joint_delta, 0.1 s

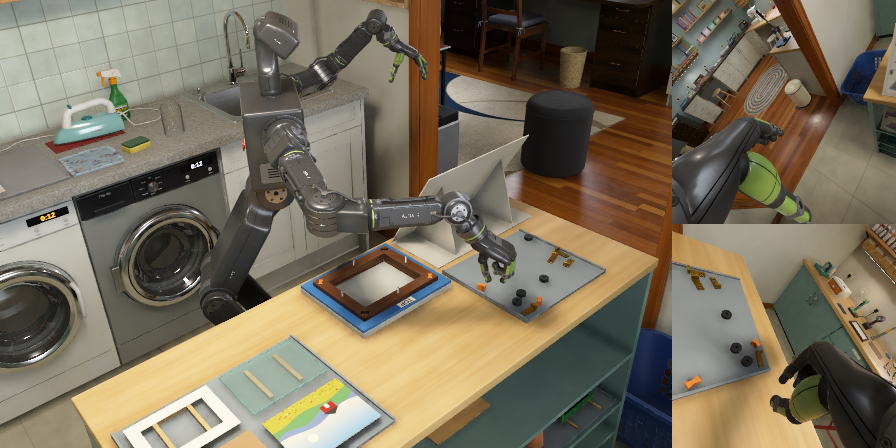R joints 47 81 -47 79 74 -54 18, 491 -590 126, -1 1 -100, 95 -32 -1, 9, tips 15 30 125, 15 63 126, 7 43 74, -10 40 66, -21 39 60. L joints 73 56 -34 101 65 -102 28, 508 337 330, 0 0 -100, -100 0 0, 96, tips 15 12 123, 21 -106 124, 4 -106 125, -13 -107 122, -28 -104 102. Torso joints 466. Base. Camera -37 -1831 1061, 10 86 -50, 99 -15 -6

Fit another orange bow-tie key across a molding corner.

R582376492402387446539499t500500500i500501500m500500499r500500500l500500499 L499501501501501500500500 B500500500
